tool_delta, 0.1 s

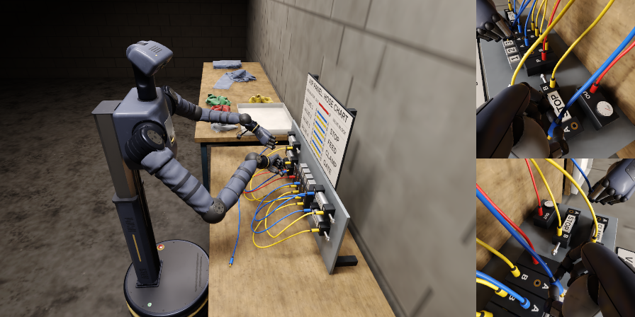R 239 784 1092, 85 52 -10, 6 9 99, 2, tips 19 34 107, 18 58 108, 7 45 62, -10 43 55, -22 42 51. L 218 788 1365, 78 55 30, -26 -15 95, 2, tips 20 -34 107, 18 -57 108, 6 -45 62, -10 -43 55, -22 -42 51. Base. Camera 989, 1 54 84, 100 -1 0

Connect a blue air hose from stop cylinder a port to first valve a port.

R506510519492508494498t503523485i506478484m500500500r500500500l500500500 L507495521515510502498t500477485i505520485m500501500r500500500l501501500 B500500500
